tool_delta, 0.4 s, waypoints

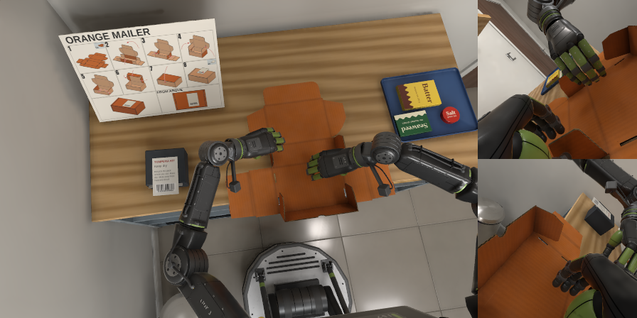R 269 964 193, -2 100 3, -98 -1 -18, 49, tips 15 15 124, 21 78 125, 4 80 125, -12 81 122, -27 80 109. L 109 963 268, 37 91 17, -88 40 -25, 25, tips 15 -28 124, 21 -68 125, 4 -69 125, -12 -70 122, -27 -72 109. Base. Camera 1026, 1 97 24, 100 -1 0

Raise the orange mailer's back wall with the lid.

R448441461501490492489t501505500i500495500m500493500r500491500l500494500 L505500506474498520504t500504500i500499500m500501500r500500500l500500500 B500500500
